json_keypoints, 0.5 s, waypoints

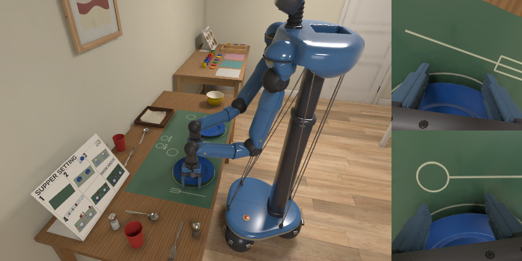R 458 151 789, 2 -12 -99, -98 -18 0, 77. L 415 397 790, -1 12 -99, 99 17 1, 76. Base. Camera 168 1216 1719, 22 -80 -56, -97 -26 -1
{"right": {"points": [455.6, 165.1, 908.3, 505.5, 159.4, 789.0, 410.4, 142.0, 789.3]}, "left": {"points": [416.1, 382.8, 909.0, 461.9, 405.5, 790.3, 367.7, 389.1, 789.4]}, "base": [0.0, 0.0, 0.000]}

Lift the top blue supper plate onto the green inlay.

{"right": {"points": [455.7, 164.7, 907.4, 504.9, 161.9, 787.9, 410.3, 144.5, 788.0]}, "left": {"points": [417.2, 384.6, 907.2, 462.4, 404.7, 788.0, 368.4, 387.9, 787.7]}, "base": [0.1, -0.1, 0.000]}
